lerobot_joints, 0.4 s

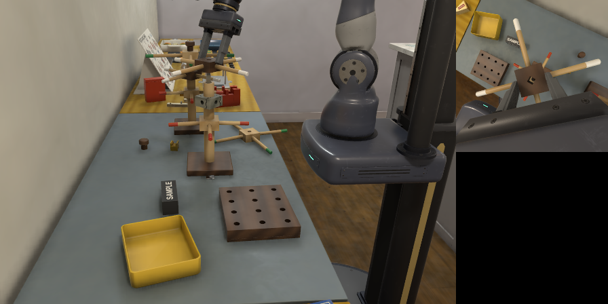R joints 25 9 102 26 62 100, 429 -74 1119, 30 29 -91, 70 -71 0, 53. Torso joints 550. Base. Camera 462 1009 1323, -7 -91 -40, -100 7 1
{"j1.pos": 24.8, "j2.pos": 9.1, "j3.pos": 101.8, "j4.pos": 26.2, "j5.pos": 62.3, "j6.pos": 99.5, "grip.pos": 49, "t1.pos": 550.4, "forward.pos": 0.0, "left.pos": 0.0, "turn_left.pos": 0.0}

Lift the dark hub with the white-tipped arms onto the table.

{"j1.pos": 22.0, "j2.pos": 12.2, "j3.pos": 88.6, "j4.pos": 24.5, "j5.pos": 71.3, "j6.pos": 104.2, "grip.pos": 40, "t1.pos": 550.3, "forward.pos": -0.2, "left.pos": -0.1, "turn_left.pos": 0.0}
